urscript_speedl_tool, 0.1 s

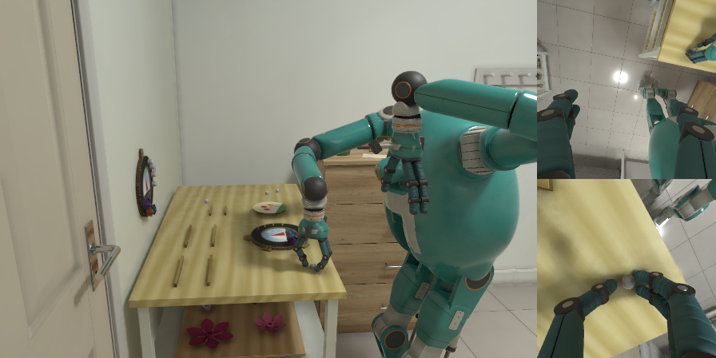R 130 602 1150, 0 100 0, 88 0 -47, 24, tips 0 -21 145, 12 19 146, -12 20 146. L 294 305 901, 1 100 0, -22 0 98, 126, tips 0 75 145, 12 -74 147, -12 -74 147. Base. Camera 619, 0 28 96, 100 0 0

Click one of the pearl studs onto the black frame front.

speedl(in_tool([0.000, 0.000, 0.000, 0.00, 0.00, 0.00]), a=5) # right
rq_move(223) # right
set_thumb([0.000, 0.000, 0.000]) # right
set_index([0.000, -0.012, 0.000]) # right
set_middle([0.000, 0.000, 0.000]) # right
speedl(in_tool([0.000, 0.000, 0.000, 0.00, 0.00, 0.00]), a=5) # left
rq_move(0) # left
set_thumb([0.000, 0.000, 0.000]) # left
set_index([0.000, 0.000, 0.000]) # left
set_middle([0.000, 0.000, 0.000]) # left
set_base([0.000, 0.000, 0.00])
